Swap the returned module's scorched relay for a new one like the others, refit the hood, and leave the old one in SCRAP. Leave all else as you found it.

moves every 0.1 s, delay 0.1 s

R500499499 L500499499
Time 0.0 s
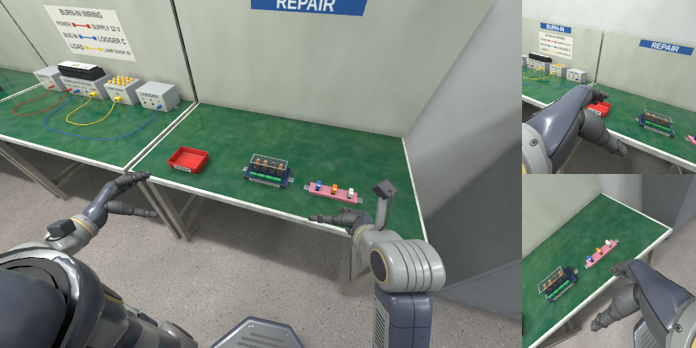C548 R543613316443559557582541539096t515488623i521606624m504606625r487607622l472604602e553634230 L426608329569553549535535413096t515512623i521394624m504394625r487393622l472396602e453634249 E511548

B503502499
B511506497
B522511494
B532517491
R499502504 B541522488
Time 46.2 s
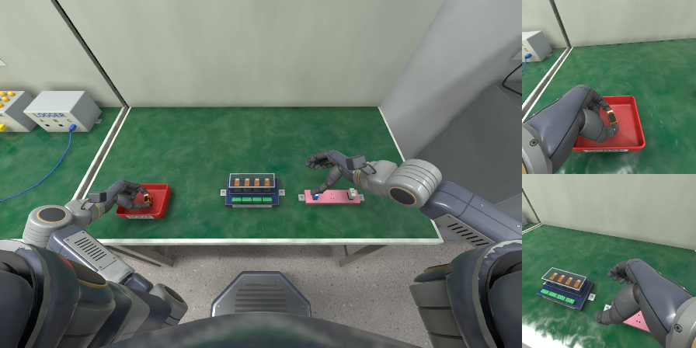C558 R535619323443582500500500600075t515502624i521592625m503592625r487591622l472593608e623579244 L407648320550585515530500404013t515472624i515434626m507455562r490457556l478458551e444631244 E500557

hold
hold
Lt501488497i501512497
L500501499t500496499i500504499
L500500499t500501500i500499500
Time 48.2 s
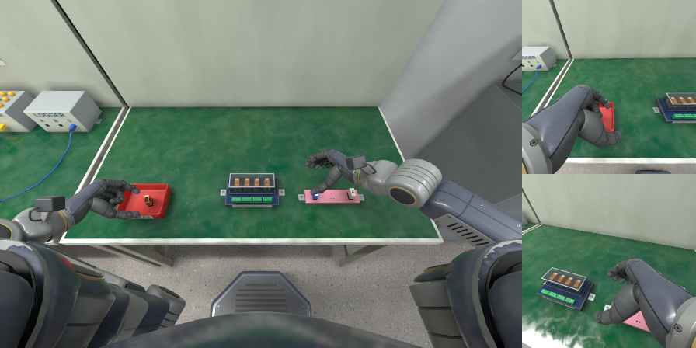C558 R535619323443582500500500600075t515502624i521592625m503592625r487591622l472593608e623579244 L418618304555582517530500405034t515487625i515420626m506456574r490459566l479460559e443631244 E500557

hold
L500499499
hold
hold
hold
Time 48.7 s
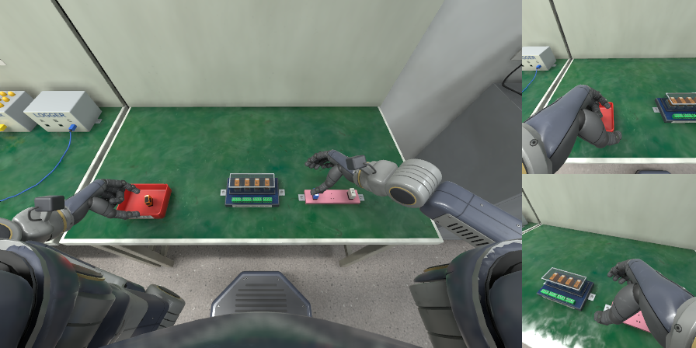C558 R535619323443582500500500600075t515502624i521592625m503592625r487591622l472593608e623579244 L418617304555582517530500405034t515487625i515420626m506456574r490460566l478461560e443631244 E500557

hold
hold
hold
hold
hold
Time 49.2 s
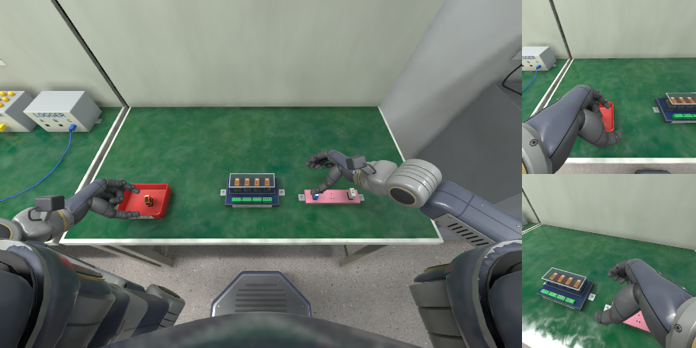C558 R535619323443582500500500600075t515502624i521592625m503592625r487591622l472593608e623579244 L418617304555582517530500405034t515487625i515420626m506456574r490460566l478461560e443631244 E500557

done
